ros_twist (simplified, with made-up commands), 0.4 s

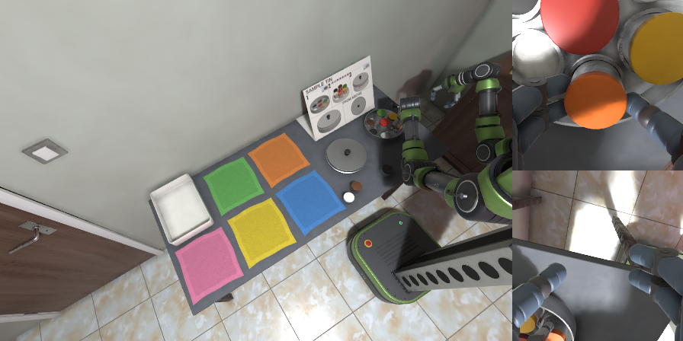R 526 -401 912, 0 0 -100, -93 -37 0, 53, tips 0 -36 145, 12 35 147, -12 34 147. L 555 -189 830, 0 0 -100, 33 -94 0, 43, tips 0 30 145, 12 -30 146, -12 -30 147. Base. Camera 144 772 1980, 44 -14 -89, -48 -87 -10

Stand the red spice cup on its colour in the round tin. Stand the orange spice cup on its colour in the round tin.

right_twist: {linear: {x: 0.000, y: 0.000, z: 0.000}, angular: {x: 0.00, y: 0.00, z: 0.00}}
right_gripper: {position: 0.053}
right_thumb: {thumb_x: 0.000, thumb_y: 0.000, thumb_z: 0.000}
right_index: {index_x: 0.000, index_y: 0.000, index_z: 0.000}
right_middle: {middle_x: 0.000, middle_y: 0.000, middle_z: 0.000}
left_twist: {linear: {x: 0.001, y: 0.002, z: -0.006}, angular: {x: 0.00, y: 0.00, z: 0.00}}
left_gripper: {position: 0.027}
left_thumb: {thumb_x: 0.000, thumb_y: 0.007, thumb_z: 0.003}
left_index: {index_x: 0.000, index_y: -0.005, index_z: 0.002}
left_middle: {middle_x: 0.000, middle_y: -0.005, middle_z: 0.002}
cmd_vel: {linear: {x: 0.000, y: 0.000}, angular: {z: 0.000}}
